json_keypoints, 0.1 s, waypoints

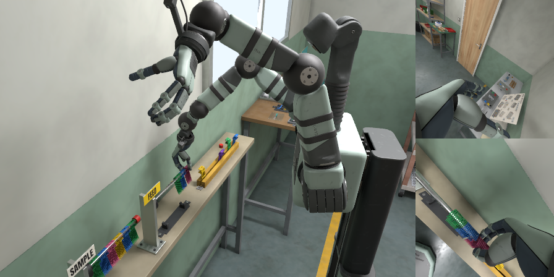R 518 -149 1018, -45 11 -89, 84 -29 -46, 15, tips 12 26 104, 20 52 105, 5 54 105, -8 36 47. L 441 421 1549, 79 44 -43, 60 -71 36, 81, tips 13 10 103, 18 -89 104, 3 -89 105, -11 -90 102. Base. Camera 226 963 1774, 16 -86 -48, -98 -19 1
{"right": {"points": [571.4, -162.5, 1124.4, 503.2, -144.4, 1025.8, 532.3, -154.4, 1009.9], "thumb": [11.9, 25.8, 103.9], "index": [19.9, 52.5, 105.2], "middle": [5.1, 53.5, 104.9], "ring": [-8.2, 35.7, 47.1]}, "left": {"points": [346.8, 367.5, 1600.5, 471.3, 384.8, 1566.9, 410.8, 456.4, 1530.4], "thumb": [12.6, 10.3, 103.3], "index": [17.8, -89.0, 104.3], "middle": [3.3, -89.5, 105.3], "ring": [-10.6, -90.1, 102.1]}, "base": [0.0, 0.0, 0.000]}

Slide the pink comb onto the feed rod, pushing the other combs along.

{"right": {"points": [572.9, -154.9, 1124.2, 510.8, -138.8, 1022.3, 527.7, -144.7, 1013.0], "thumb": [12.7, 35.2, 101.1], "index": [19.2, 47.4, 103.8], "middle": [4.7, 49.0, 103.5], "ring": [-8.1, 34.9, 47.6]}, "left": {"points": [346.5, 367.1, 1600.6, 471.0, 384.4, 1567.1, 410.6, 456.1, 1530.5]}, "base": [0.0, 0.1, 0.000]}
